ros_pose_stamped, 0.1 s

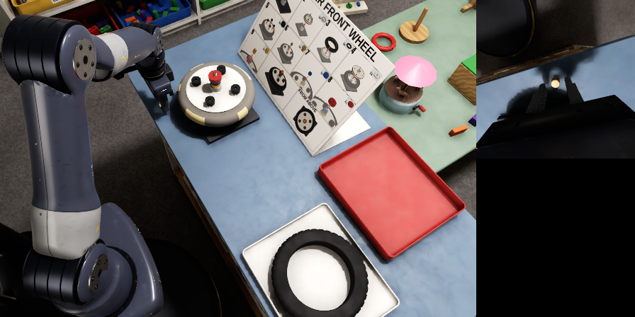R 384 372 29, -1 0 -100, 1 100 0, 38. Base. Camera 249 -266 843, 24 41 -88, 86 -51 0
pose: {position: {x: 0.3836, y: 0.3725, z: 0.0294}, orientation: {x: -0.003, y: -1.000, z: 0.002, w: 0.003}}
gripper: {position: 0.0381}
base: {forward: 0.0000, left: 0.0000, turn_left: 0.000}

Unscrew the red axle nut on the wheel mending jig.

pose: {position: {x: 0.3871, y: 0.3692, z: 0.0657}, orientation: {x: -0.078, y: -0.997, z: 0.003, w: 0.004}}
gripper: {position: 0.0489}
